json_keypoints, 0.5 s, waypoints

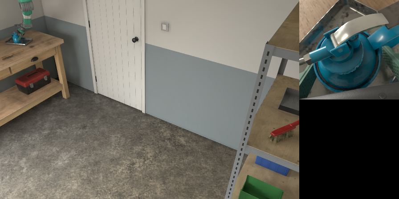R 490 295 259, -29 61 -74, 90 44 0, 104. Base. Camera -2999 -575 1607, 80 -18 -57, -22 -98 1
{"arm": {"points": [525.4, 221.9, 347.8, 434.5, 267.7, 259.0, 546.3, 321.8, 259.2]}, "base": [0.0, 0.0, 0.000]}

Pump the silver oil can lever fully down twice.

{"arm": {"points": [548.5, 193.7, 428.3, 475.3, 249.5, 339.6, 555.5, 285.9, 339.9]}, "base": [-0.1, -0.1, 0.000]}
